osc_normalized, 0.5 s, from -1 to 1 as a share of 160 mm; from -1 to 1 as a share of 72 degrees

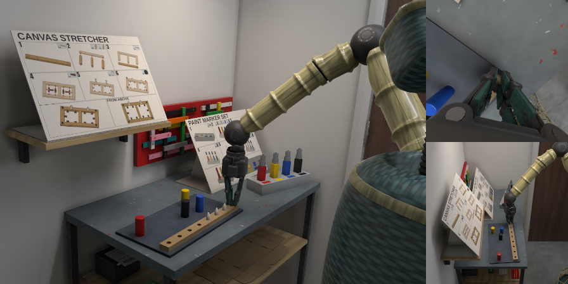R 705 -194 845, -1 -1 -100, -83 -55 1, 11. Base. Camera -167 715 1368, 71 -65 -25, -66 -75 5

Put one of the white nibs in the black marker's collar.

[0.001, -0.002, 0.104, 0.000, 0.000, 0.000, 1.00, 0.000, 0.000, 0.000]
